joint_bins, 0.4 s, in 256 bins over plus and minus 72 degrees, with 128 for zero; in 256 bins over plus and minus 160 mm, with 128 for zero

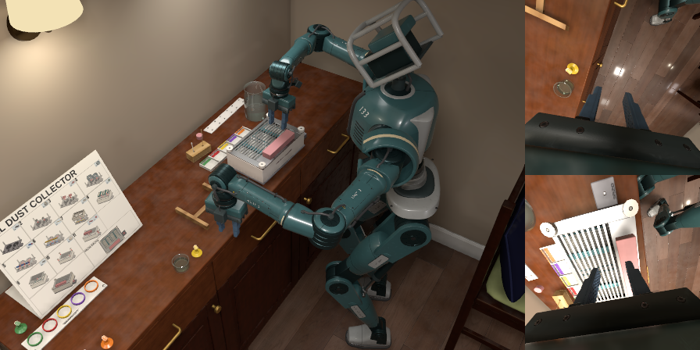R joints 94 38 -85 112 -86 91 12, 414 -105 143, 5 8 -100, -89 46 0, 44. L joints 94 66 -83 87 91 -100 -84, 478 413 155, 0 0 -100, -96 27 0, 37. Torso joints 379. Base. Camera 169 1394 1359, 15 -70 -70, -99 -17 -4

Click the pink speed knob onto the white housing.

129 132 126 125 130 135 121 102 129 128 129 128 128 127 128 87 128 128 128 128
